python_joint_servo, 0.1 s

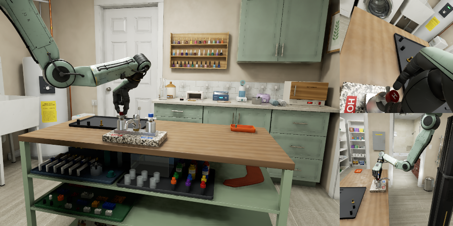R joints 30 18 87 39 -111 -92, 532 -124 965, 1 0 -100, 26 96 1, 16, tips 19 32 149, 20 81 150, 8 53 90, -14 48 79. Torso joints 796. Base. Camera -340 -804 1143, 89 42 -17, 43 -90 2
arm.servo_j([0.518, 0.322, 1.525, 0.682, -1.937, -1.599])
arm.gripper.move(0.016)
arm.move_thumb(0.019, 0.032, 0.149)
arm.move_index(0.020, 0.081, 0.150)
arm.move_middle(0.008, 0.053, 0.090)
arm.move_ring(-0.014, 0.048, 0.079)
torso.move(0.796)
base.move(0.000, 0.000, 0.000)

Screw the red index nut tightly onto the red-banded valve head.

arm.servo_j([0.518, 0.322, 1.526, 0.681, -1.937, -1.597])
arm.gripper.move(0.010)
arm.move_thumb(0.020, 0.037, 0.148)
arm.move_index(0.021, 0.076, 0.150)
